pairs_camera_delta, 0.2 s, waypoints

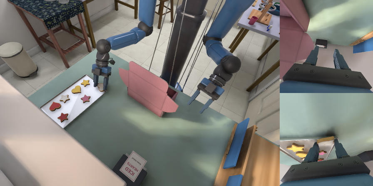R -228 -41 854, -18 89 41, 93 29 -22, 51. L 245 60 647, -59 80 15, 72 60 -36, 50. Base. Camera 722, 5 -56 -83

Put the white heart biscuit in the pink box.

R: position x=+2 y=-3 z=-4 rotation rx=+0.0 ry=-0.2 rz=-0.2 grip=-2 | base forward=+0 left=+0 turn_left=+0.0
